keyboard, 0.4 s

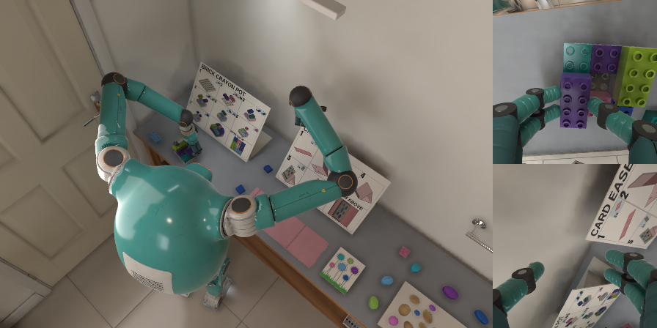R 241 1115 916, 22 86 47, -19 50 -84, 67, tips 0 -43 145, 12 41 146, -12 41 147. L -221 1468 973, 4 100 2, -64 1 77, 27, tips 0 22 145, 12 -22 146, -12 -22 146. Base. Camera 2281, 2 85 52, 100 -2 0

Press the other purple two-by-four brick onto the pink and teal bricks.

L> f9 l1 x17 thumb 0 -19 -11 index 0 14 -5 middle 0 15 -6
